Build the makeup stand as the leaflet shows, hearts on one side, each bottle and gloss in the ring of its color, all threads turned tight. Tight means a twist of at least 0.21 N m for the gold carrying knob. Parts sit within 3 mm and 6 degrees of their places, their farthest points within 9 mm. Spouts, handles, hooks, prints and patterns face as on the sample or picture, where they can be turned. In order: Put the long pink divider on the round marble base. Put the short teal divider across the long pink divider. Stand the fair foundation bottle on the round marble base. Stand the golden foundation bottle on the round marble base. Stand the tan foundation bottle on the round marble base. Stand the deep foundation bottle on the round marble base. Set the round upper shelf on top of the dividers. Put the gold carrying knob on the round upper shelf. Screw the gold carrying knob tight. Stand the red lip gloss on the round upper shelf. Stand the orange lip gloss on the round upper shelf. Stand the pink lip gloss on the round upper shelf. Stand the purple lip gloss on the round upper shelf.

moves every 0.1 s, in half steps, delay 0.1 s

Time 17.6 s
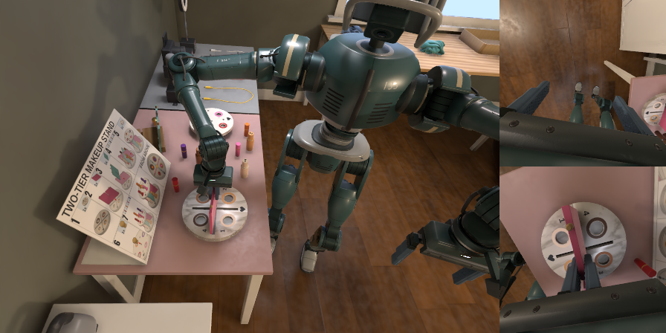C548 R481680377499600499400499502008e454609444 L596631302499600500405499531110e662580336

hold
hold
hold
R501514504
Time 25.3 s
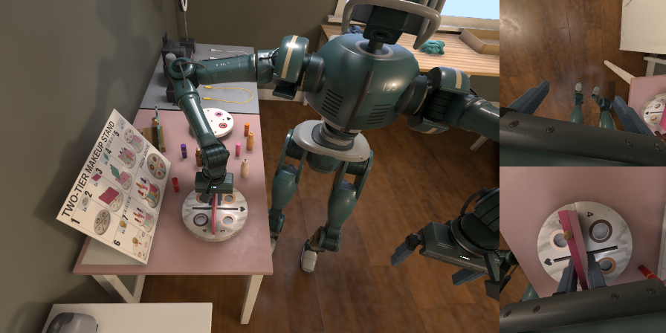C548 R482683376500600500400500499018e455611443 L595631301499600501405499530110e662580336

R496424495500506500500
R484434484500522500500e498478497
R472444471500540500500
R465454461500554500500
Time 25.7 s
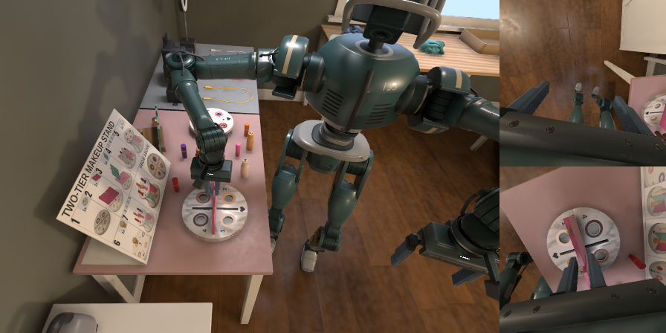C548 R480667374500600500400500510018e454606444 L595631301499600501405499531110e662580336

R461460459500562500500
R462468461500564500500
R466472463501566502500
R468474466501566502500
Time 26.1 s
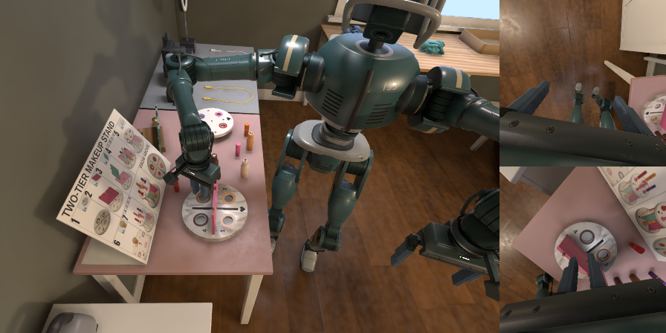C548 R473660367500600500412500547018e454605439 L595631301500600501405499531110e662580336

R468476466498566501500
R468478466498564501500
R469478468500564503500
R471478469500564503500
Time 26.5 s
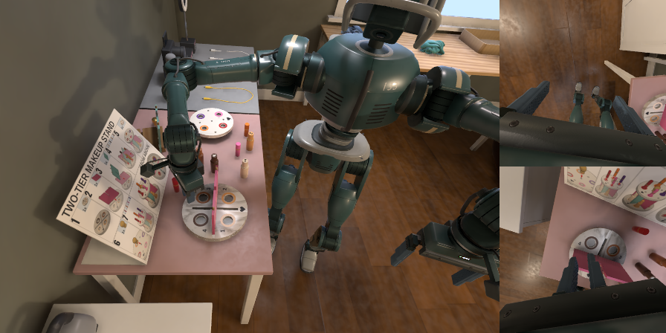C548 R465654358500600500449500586018e455605433 L595631301500600501405499530110e662580336

R469476468498566501500e505492469
R469478468500564500500e505486469
R469478468500564500500e507492468
R468476466498566501500e508496467
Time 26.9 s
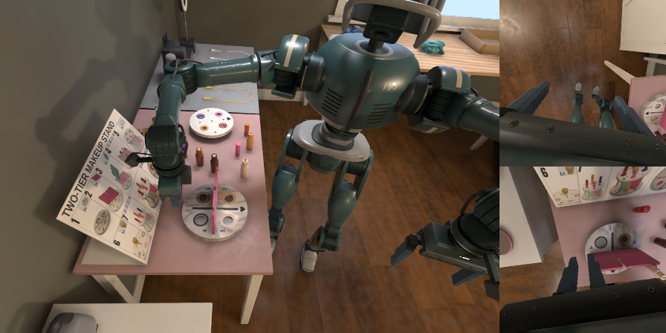C548 R459649352500600500495500600018e456604426 L595631302500600501405499530110e662580336

R467476465500566503500e510492463
R464474464500564503500
R462472461498562501500
R460468458498560501500
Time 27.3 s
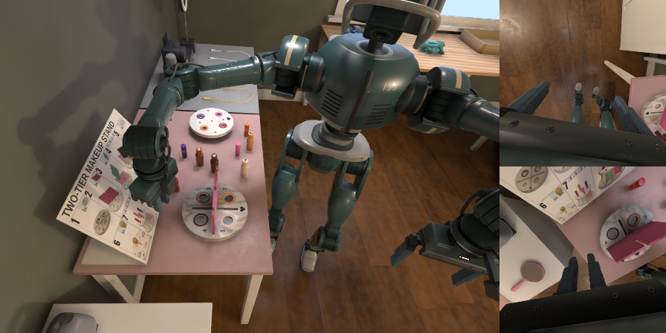C548 R453644345500600500536500593018e458602418 L595631301500600501405499530110e662580336

R460468458500554500500
R467474465501538502500
R477482475500524503500
R486492488
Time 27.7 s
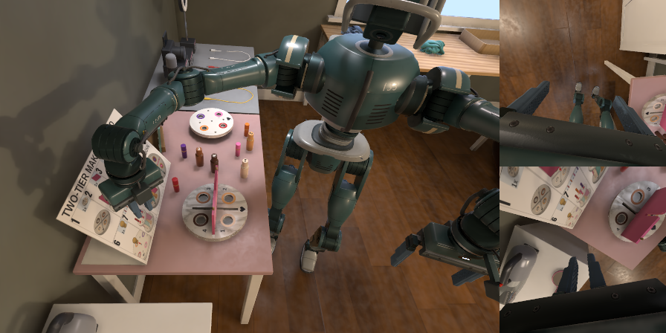C548 R444637336501600501570499571018e463599407 L595631301500600501405499530110e662580336

hold
R500500500500500500500
R500500500
hold
B500500499
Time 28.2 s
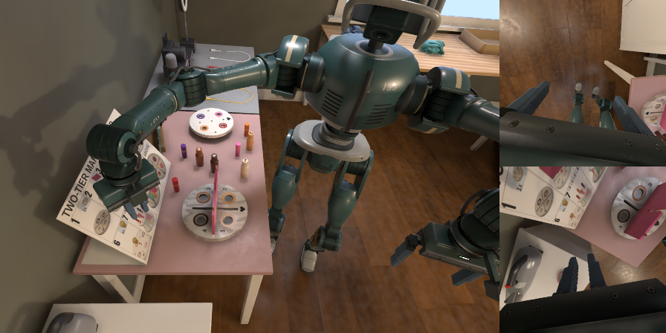C548 R443636335500600500572500569018e464598405 L595631301499600501405499531110e662580336

B500501493
B499501481
B499502467
B499503454
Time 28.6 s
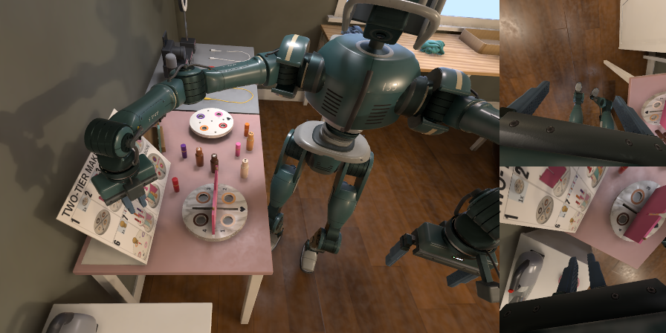C548 R440636340500600500575500566018e464598408 L591631301499600501406499534110e659580335

B498504442
B498505433
B498505429
B498505425
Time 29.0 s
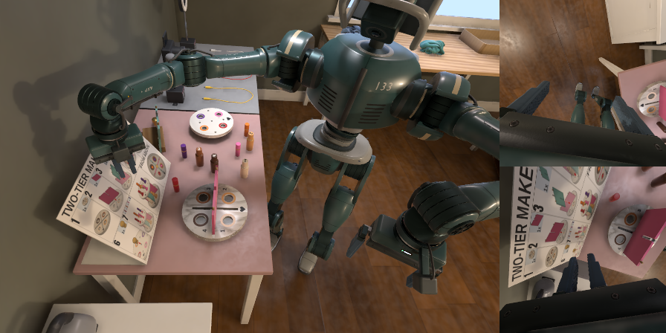C548 R427636369500600500585500552018e462598429 L569631303500600501413499550110e644580325

B498505425
B498505425
B498505430
B498504438
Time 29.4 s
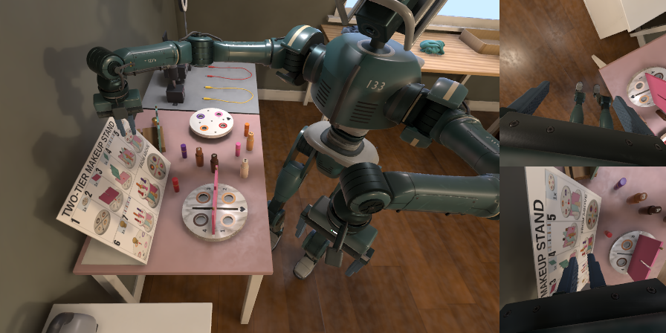C548 R417636406500600500595500532018e465598457 L541631312500600501427499568110e619580316

B498503448
B499503460
B499502473
B500501487
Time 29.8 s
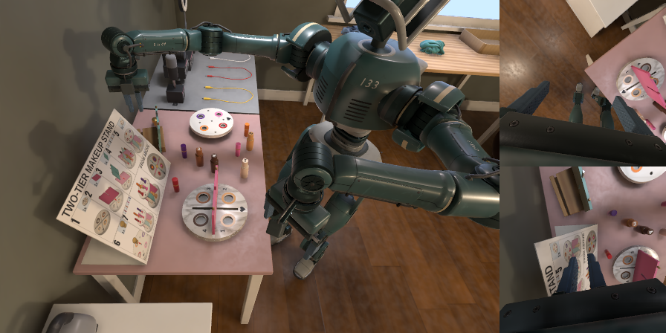C548 R416636430500600500598500519018e472598477 L526631319500600501436500577110e601580313

B502499490
B505497478
B509494460
B512493447
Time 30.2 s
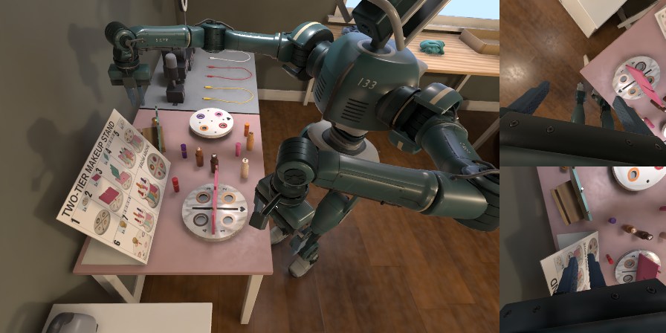C548 R415636441500600500599500513018e473598483 L518631323500600501442499581110e594580312

B513492445
B511493452
B508495466
B503499484
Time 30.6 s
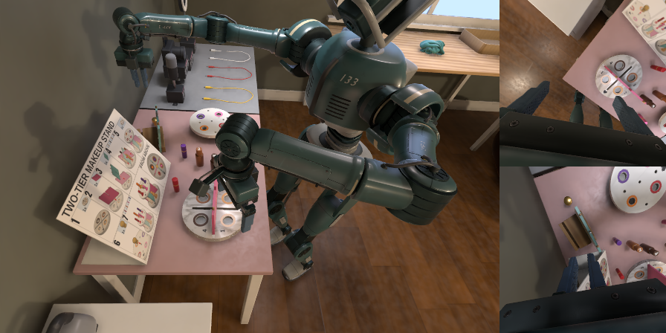C548 R411637468500600500600500497018e476598501 L495631336500600501455499589110e569580314

hold
hold
hold
hold
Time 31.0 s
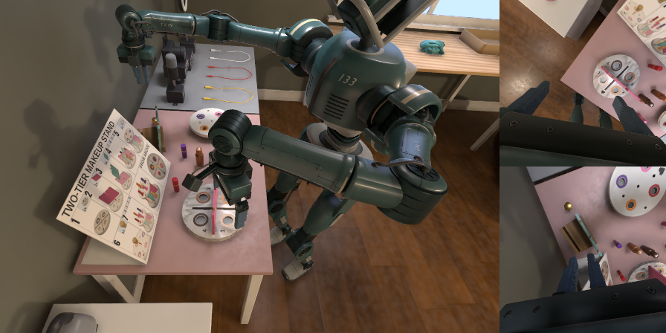C548 R412636470500600500600500496018e477598504 L494631337500600501456499590110e565580314

R497518502500500500510 L505500486
R497538502 L515500467
R495566506 L528500443
R491586509 L536500430
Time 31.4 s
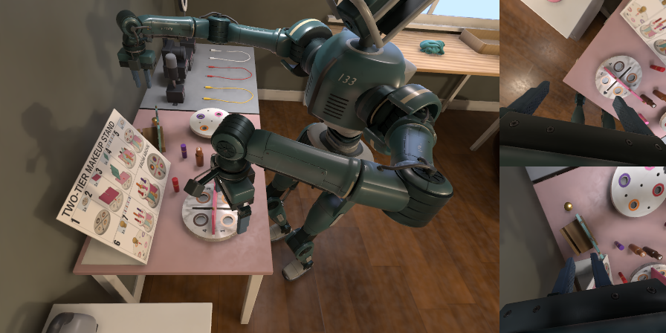C548 R411640471500600500600500496028e477599504 L495631334500600501456499590110e567581313

R491590509 L536500427
R493582507 L532500432
R496562505 L524500448
R498540501 L515500467
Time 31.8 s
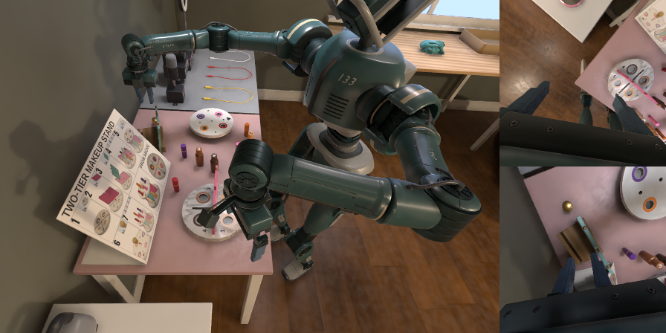C548 R409660473500600500600500496028e477607504 L503631318500600501456499590110e576583308

R500518500 L508500484
R500506500
hold
hold
R510494503499486498500
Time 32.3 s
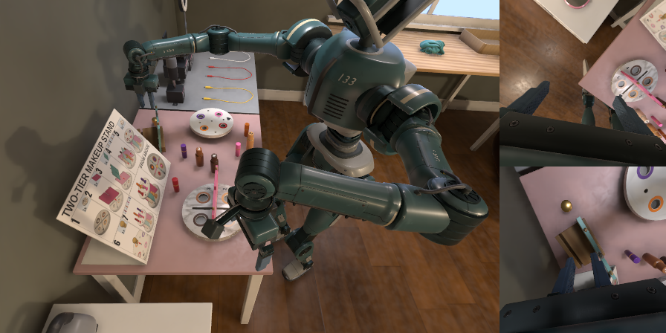C548 R409664473500600500600500496028e477609504 L505631315500600501456499590110e579583307

R519488506499470498500
R524488510500462500500
R525492507500460500500
R518504504499472498500
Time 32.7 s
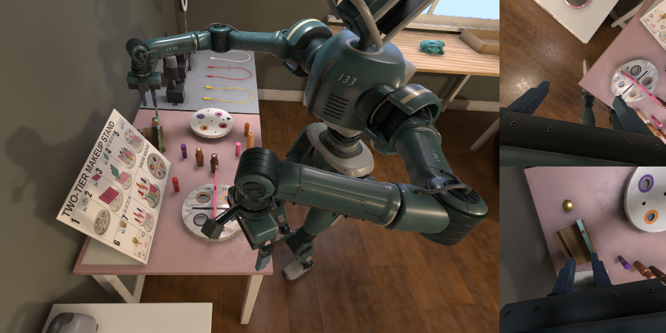C548 R413662474500600500599500513028e479608508 L505631315500600501456499590110e579583307

R510514503499486498500
hold
R500504500
hold
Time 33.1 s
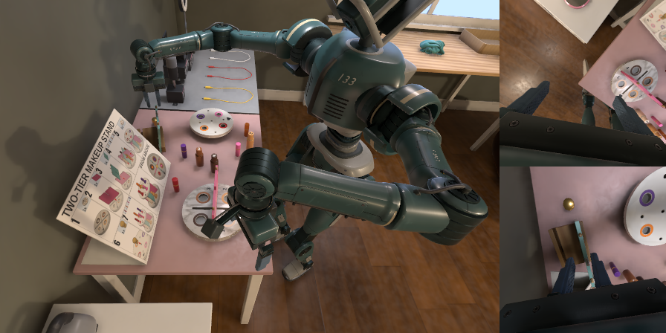C548 R415663474500600499596500527028e480609511 L505631315500600501456499590110e579583307

hold
hold
R501516502
R503532500
R503546500
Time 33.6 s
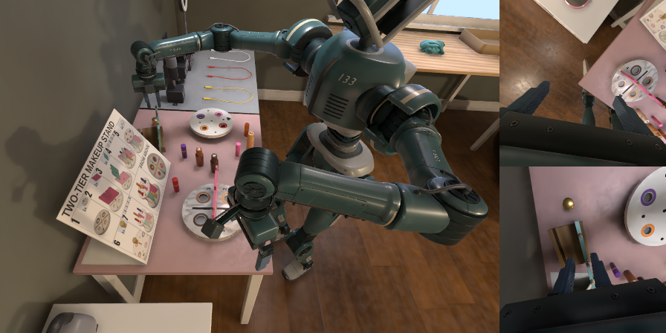C548 R415664474500600499596500527028e480610511 L505631315500600501456499590110e579583307

R501552502
R501554502
R500552500
R502550499
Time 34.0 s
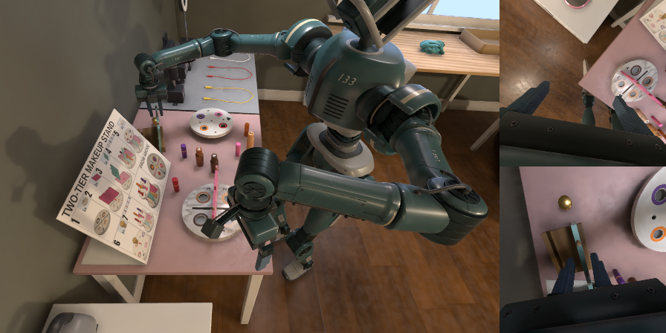C548 R415676475500600500596500526028e481614511 L505631315500600501456499590110e579583307

R502548499
R501540502
R500530500
R500516500
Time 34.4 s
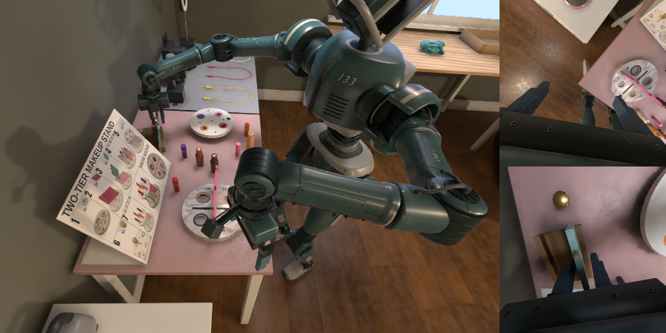C548 R415685475500600500596500526028e481618509 L505631315500600501456499590110e579583307

hold
hold
R500500500500500500472
hold
hold
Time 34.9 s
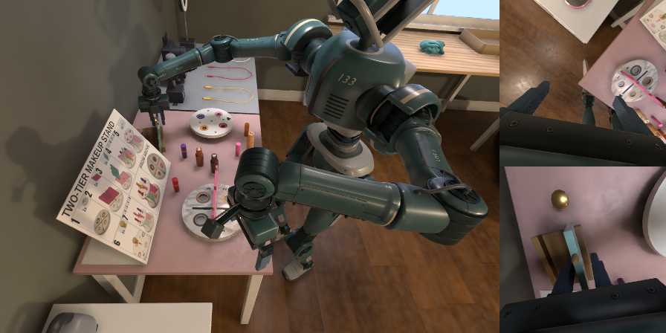C548 R415687475500600500596500526025e481618508 L505631315500600501456499590110e579583307

hold
hold
hold
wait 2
R500482500
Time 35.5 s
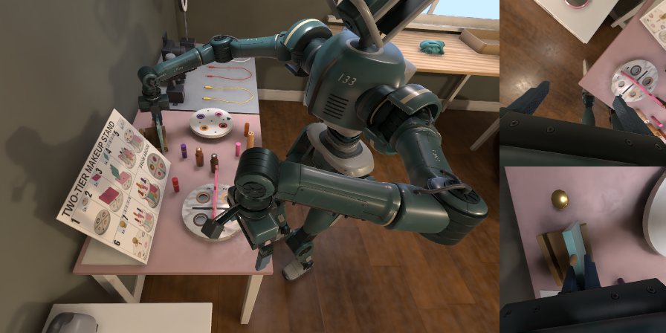C548 R415687475500600500596500526008e481618508 L505631315500600501456499590110e579583307

R500462500
R503446493500498500500
R510442483500494500500
R527440458500488500500
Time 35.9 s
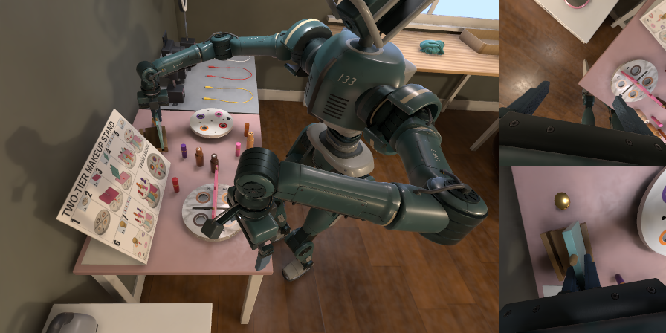C548 R416682475500600500596500527008e481616510 L505631315500600501456499590110e579583307

R542442435500482500500
R552448418500478500500
R556450413500474500500
R556454413499468498500
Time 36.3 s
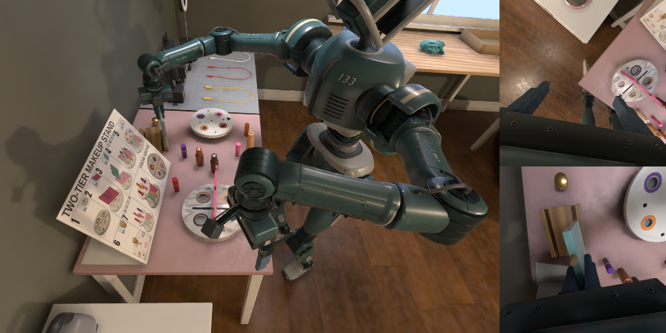C548 R424668462500600500592500539008e480612511 L505631315500600501456499590110e579583307

R554456411499466498500
R556458413499464498500
R556458413500462500500
R554458417500462500500e486482456
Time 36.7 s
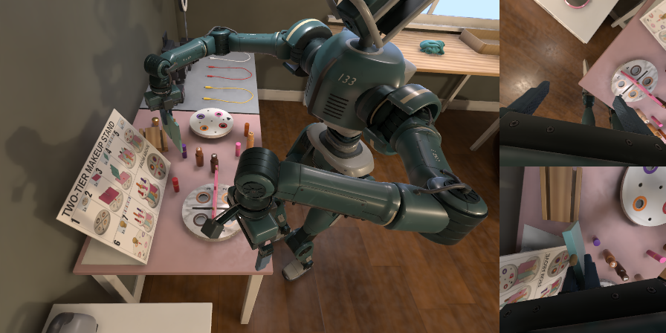C548 R436659443500600500580500560008e478610505 L505631315500600501456499590110e579583307

R552460418499462498500e485480449
R552460418499462498500
R552460418500462500500
R554460417500462500500
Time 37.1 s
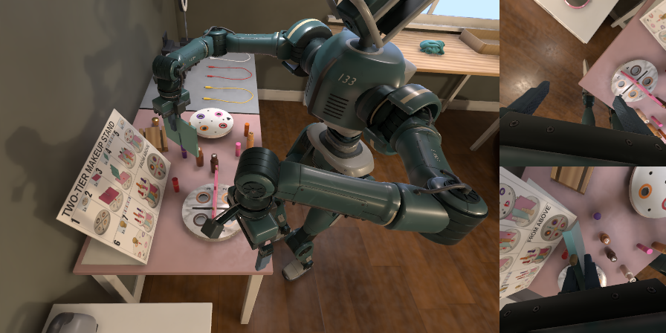C548 R446651428500600500563500578008e475607494 L505631315500600501456499590110e579583307

R554458417499462498500
R555458416499462498500
R556456413500462500500e502464427
R557460412500464500500e505454422 Le500502500
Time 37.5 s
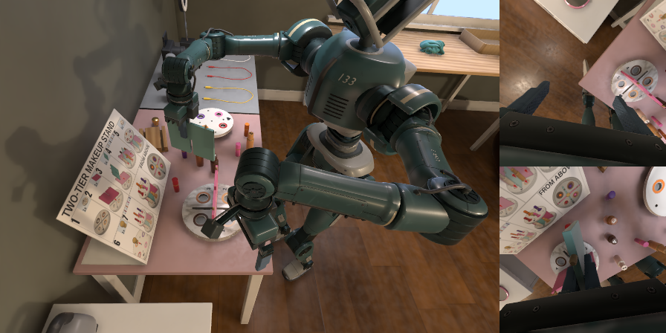C548 R459642408500600500535500594008e474603480 L505631315500600501456499590110e579583307

R556466413500468500500
R555490416497472500500
R549518425498476501500
R534550448500480500500
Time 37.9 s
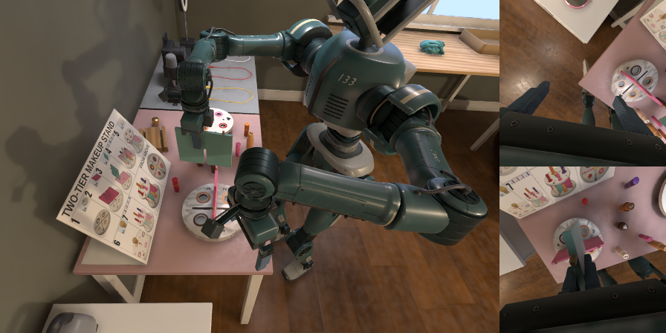C548 R471635390500600500511500599008e476596463 L505631315500600501456499590110e579584307

R519570469500484500500
R509568486499490498500
R504548495
R500520500
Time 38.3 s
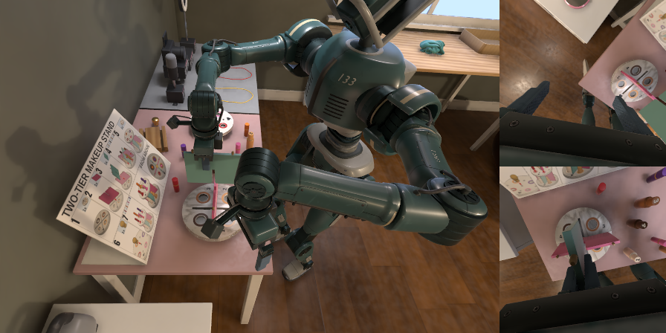C548 R476648382500600500499500600008e479602456 L505631315500600501456499590110e579584307

hold
hold
R503514500
R506528498
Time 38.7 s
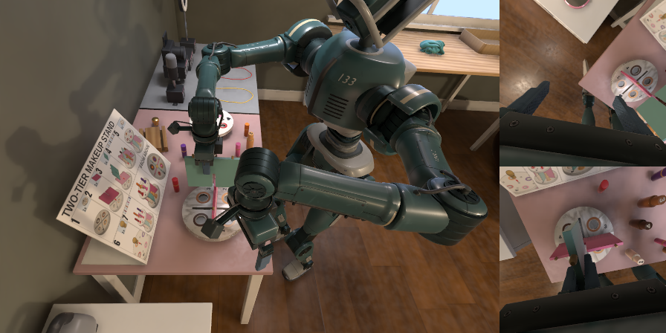C548 R476651381500600500499500600008e479603456 L505631315500600501456499590110e579584307

R505536496
R502536499
R500538500
R501540502
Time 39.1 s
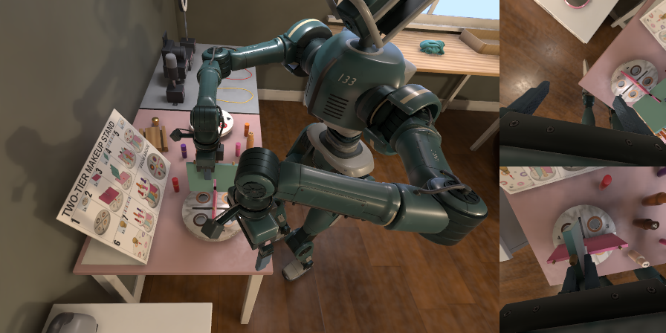C548 R477657381500600500499500600008e479607456 L505631315500600501456499590110e579584307

R501542502
R501544502
R500542500
R500542500
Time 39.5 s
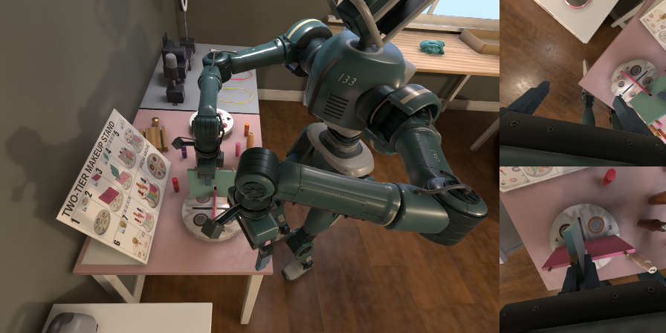C548 R477665381500600500499500600008e479610456 L505631315500600501456499590110e579584307

R501542502
R501544502
R501546502
R503562500
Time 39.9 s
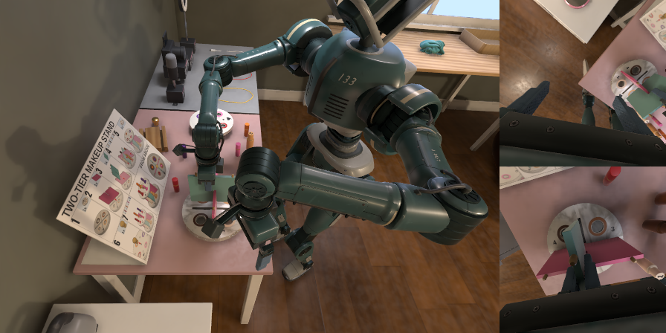C548 R477671381500600499499501600008e480613456 L505631315500600501456499590110e579584307

R504578502
R504592502
R495504496502500499500
hold
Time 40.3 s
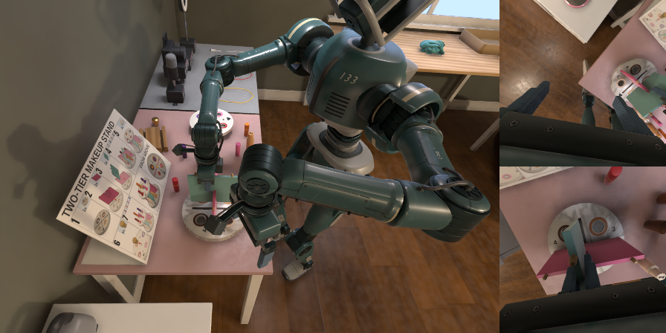C548 R477671381501600498499502600008e480614455 L506630316499600500456499590110e579583307

hold
hold
R502504499
hold
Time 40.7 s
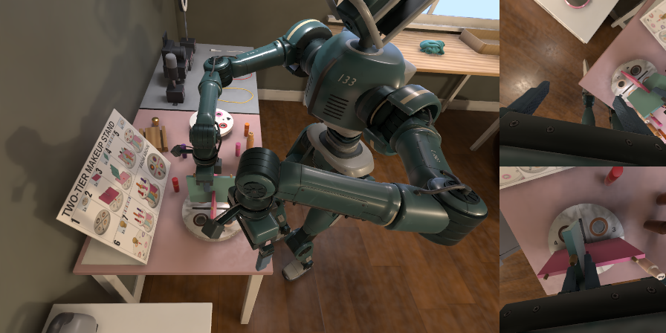C548 R476671380502600499499501600008e480613455 L505631315500600501456499590110e579584307

R499500498
R499486498
R500480500
R500482500
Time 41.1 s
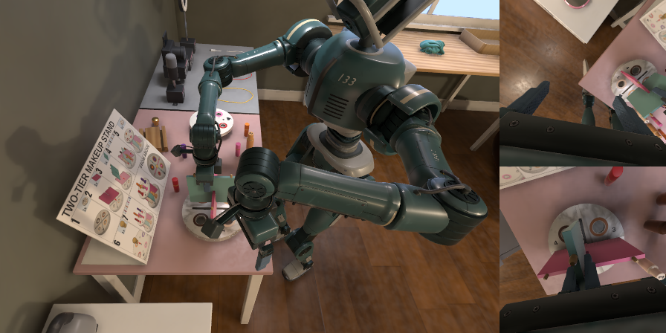C548 R476670380501600499499501600008e480613455 L505631315500600501456499590110e579584307

R500490500
hold
hold
R500498500
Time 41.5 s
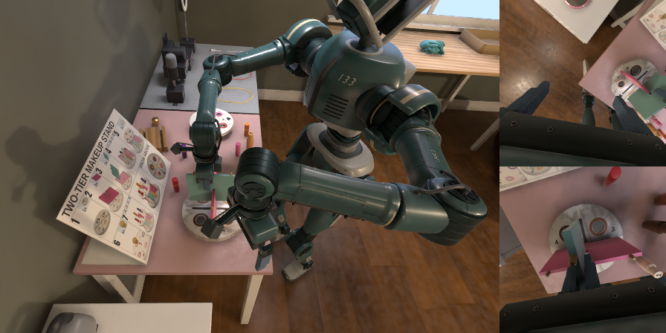C548 R476669380501600499499501600008e480612455 L505631315500600501456499590110e579584307

R502502503
R504506505500500503500
R505510506
R505514506
R502518506503502500500
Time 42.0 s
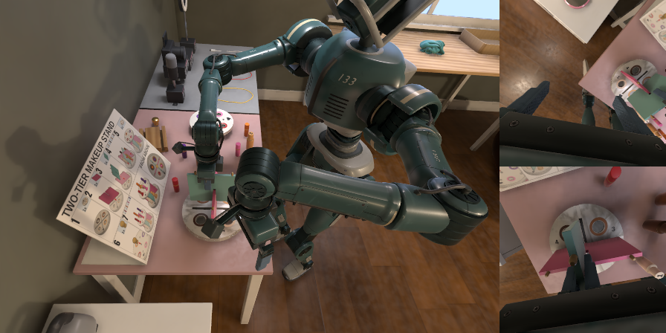C548 R477669381500600498499502600008e480612456 L505631315500600501456499590110e579584307

R501520504
R500520503503500500500
R501518502
R501522502
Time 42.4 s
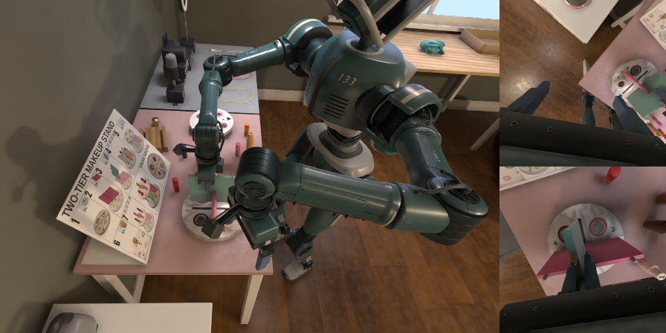C548 R477671381499600499500501600008e480613456 L505631315500600501456499590110e579584307

R500500500500500500500
R498500501
R498500501
hold
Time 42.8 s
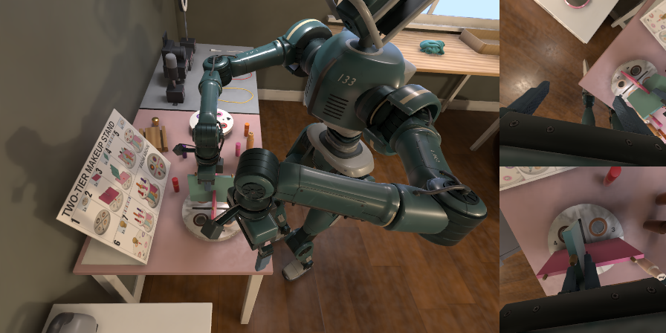C548 R477671381500600499499501600008e480613456 L505631315500600501456499590110e579584307

hold
hold
R501488502502500499500
R501476502
R501476502
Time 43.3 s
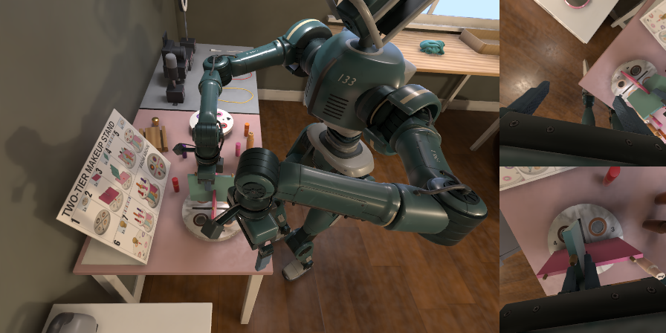C548 R477670381500600499500501600008e480613456 L505631315500600501456499590110e579584307

hold
R500494500500500500500
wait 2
R500502500
R500506500
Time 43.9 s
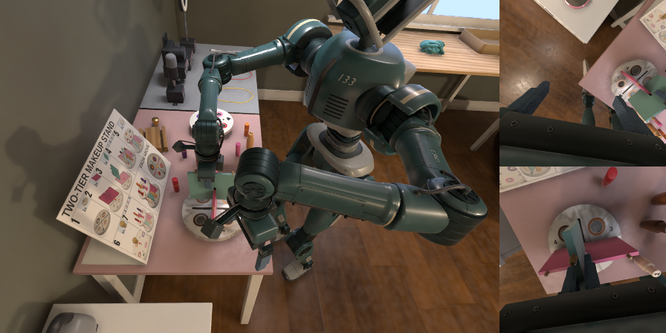C548 R477668381499600500500500600008e479612456 L505631315500600501456499590110e579584307

R501510502
R501516502
R501520502
R501520502
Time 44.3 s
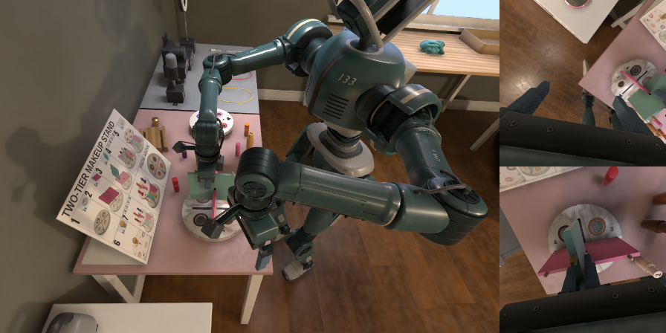C548 R477669381500600499500501600008e479612456 L505631315500600501456499590110e579584307

R501518502
R501518502503498500500
R502520503
R501520504502500499500
